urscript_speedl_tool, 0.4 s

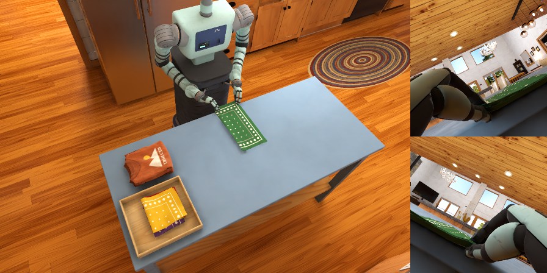R 111 1247 1060, 70 57 -43, 27 -77 -58, 0, tips 12 32 106, 16 44 106, 3 46 107. L 226 1247 1114, -10 58 -81, -28 76 58, 0, tips 10 -33 106, 14 -44 106, 3 -45 107. Base. Camera 2098, 2 82 57, 100 -3 0

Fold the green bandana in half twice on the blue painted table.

speedl(in_tool([0.001, 0.005, 0.000, 0.02, 0.00, 0.01]), a=5) # right
rq_move(255) # right
set_thumb([0.000, 0.000, 0.000]) # right
set_index([0.000, 0.000, 0.000]) # right
set_middle([0.000, 0.000, 0.000]) # right
speedl(in_tool([0.002, -0.003, -0.001, 0.00, 0.00, 0.00]), a=5) # left
rq_move(255) # left
set_thumb([0.000, 0.000, 0.000]) # left
set_index([0.000, 0.000, 0.000]) # left
set_middle([0.000, 0.000, 0.000]) # left
set_base([0.000, 0.000, 0.000])
